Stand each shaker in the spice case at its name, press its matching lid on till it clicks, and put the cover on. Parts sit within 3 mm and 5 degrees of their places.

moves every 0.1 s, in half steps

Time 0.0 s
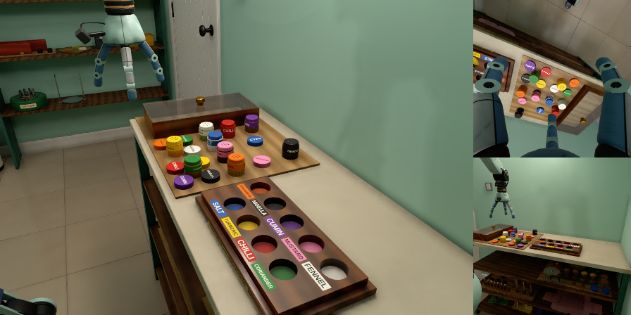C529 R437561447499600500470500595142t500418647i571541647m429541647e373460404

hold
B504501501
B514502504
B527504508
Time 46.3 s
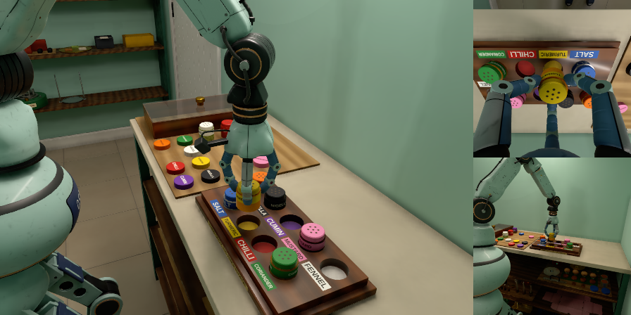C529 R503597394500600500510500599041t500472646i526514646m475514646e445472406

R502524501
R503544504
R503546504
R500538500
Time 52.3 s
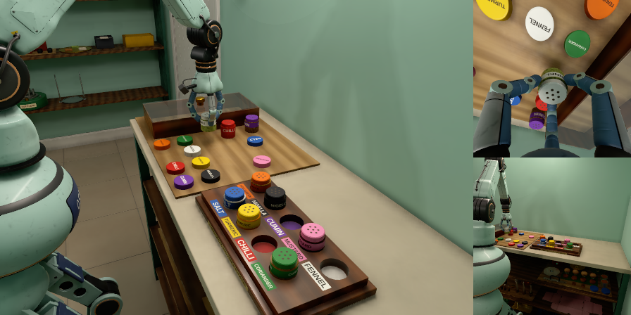C529 R477602501500600500469500595041t500472645i525514645m475514646e434479455

R541460409500508500500
R543480403497508501500
R547490401497508501500
R547496401498508499500
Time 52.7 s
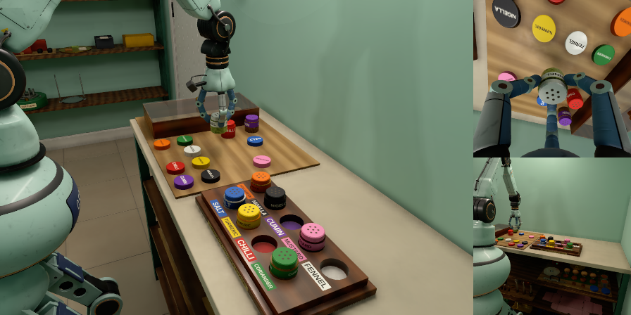C529 R486596480500600500475500597041t500472645i525514645m475514646e436473443

R545498400498510499500
R546500398498510499500
R547500401500508500500
R548500399500508500500
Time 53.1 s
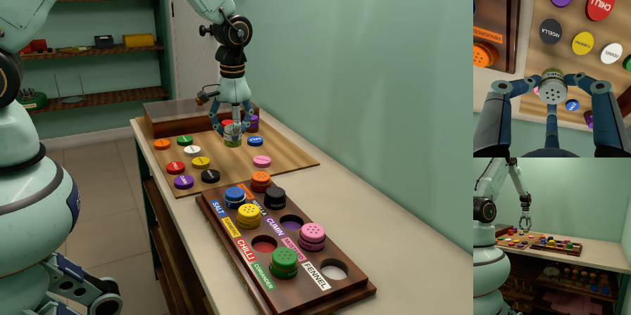C529 R495596460500600500481500598041t500472645i525514645m475514646e440472433

R547500401498508499500
R546500398498508499500
R545500400498508499500
R545500400498510499500
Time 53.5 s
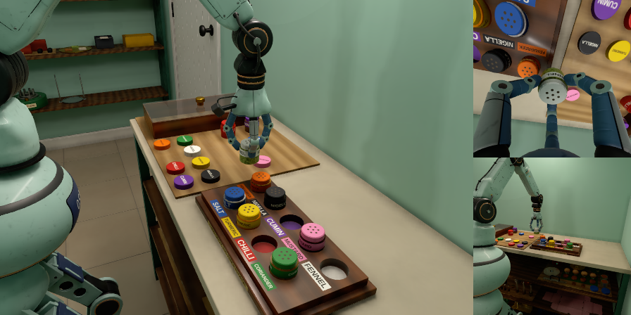C529 R506596435500600501488499599041t500472645i525514645m475514646e445474424

R546500402498510499500
R546500398498508499500
R545500400498508499500
R545498400498510499500
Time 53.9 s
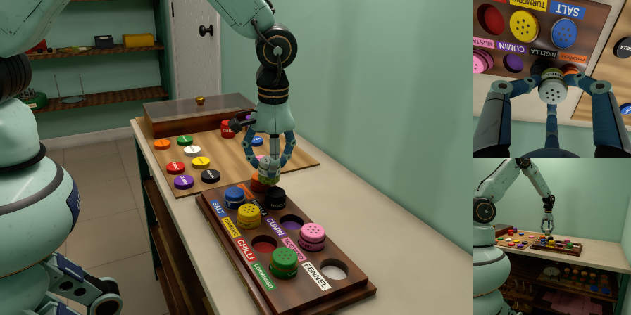C529 R517596414500600500495500600041t500472645i525514645m475514646e450477415

R545500400500510500500
R545500400500508500500
R547500401498508499500
R546500402498508499500
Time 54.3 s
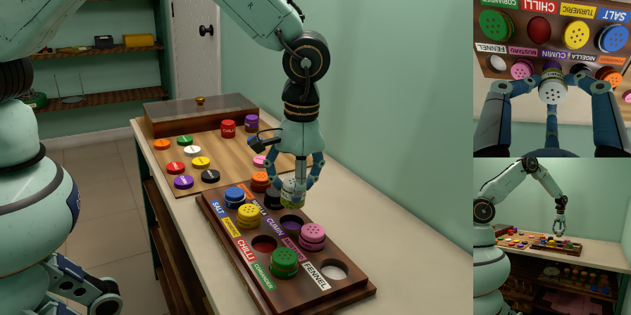C529 R527596392500600501501499600041t500472645i525514645m475514646e457484404

R545500400498508499500
R546500398498510499500
R543502403498508499500
R535504421498506499500
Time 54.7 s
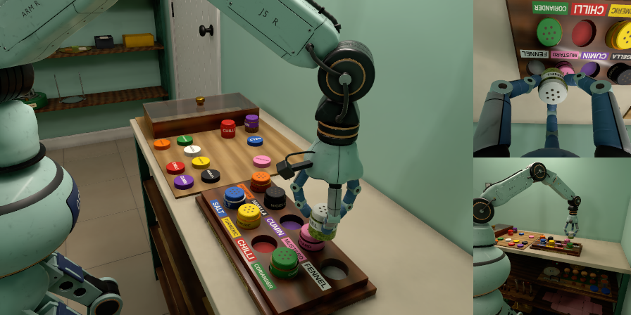C529 R537597370499600500508500600041t500472645i525514645m475514646e463495393

R525506448501506498500
R513504473
R504502491498500499500
hold
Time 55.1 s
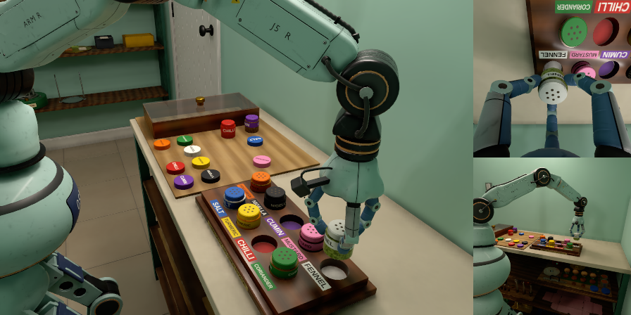C529 R540597362500600501510499599041t500472645i525514645m475514646e465501388

hold
R501522503
R503544504
R501546503
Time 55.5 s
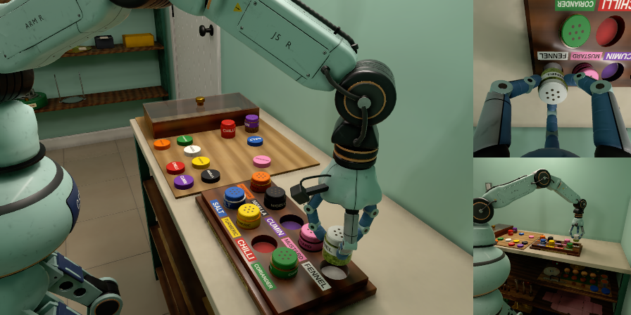C529 R540602363500600500510500600041t500472645i525514645m475514646e466503388

R500536500i475488488
R500528500
R500522500
R500520500
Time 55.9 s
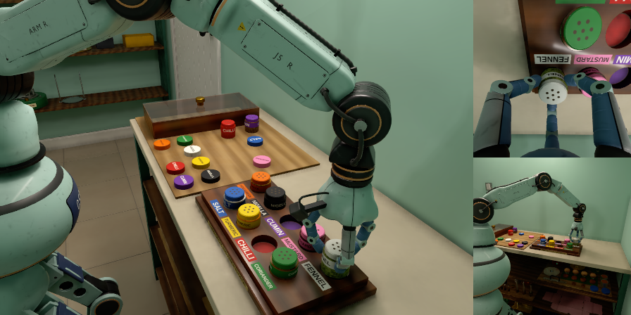C529 R540608363500600500510500600041t500473645i525515645m474514646e468506388

R500518500
R500516500
R500512500
R500506500
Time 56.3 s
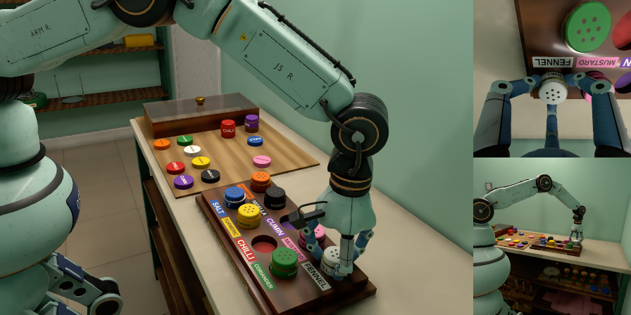C529 R540613363500600500510500600041t500473645i525515645m474514646e468508388

Rt500518493i475487488m525487488
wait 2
Rt500509497i487493495m513493495
Rt500500499i499500500m500499500
Rt500498500i502501500m498501500
R500498500t500496500i503502500m497502500
R500492500t500489500i509505500m492505500
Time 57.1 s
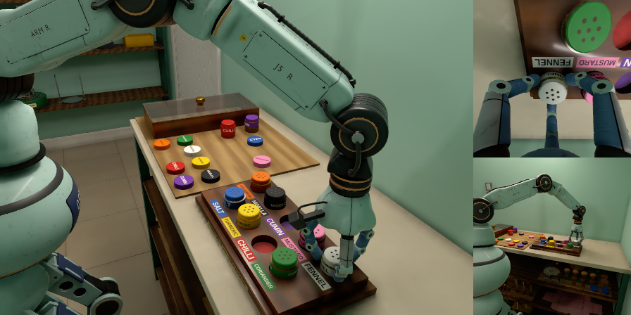C529 R540613363500600500510500600047t500470646i528516646m472515646e468508388

R499482502t500484501i513508501m487508501
R497460505t500488501i510506501m490506501
R495444515m494504500
R484458548t500498500
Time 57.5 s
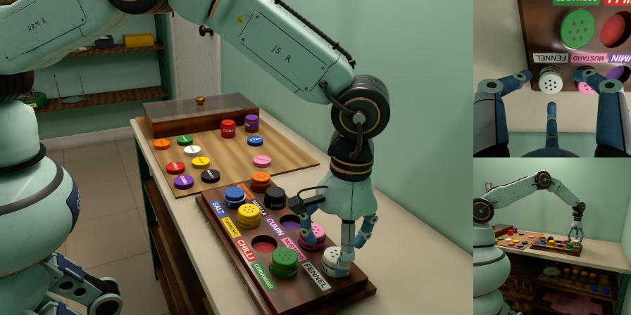C529 R540605364500600500510500600074t500455647i539523647m461522647e466503389

R474482583
R469498598500498500500
R467500602
R466500601502498501500
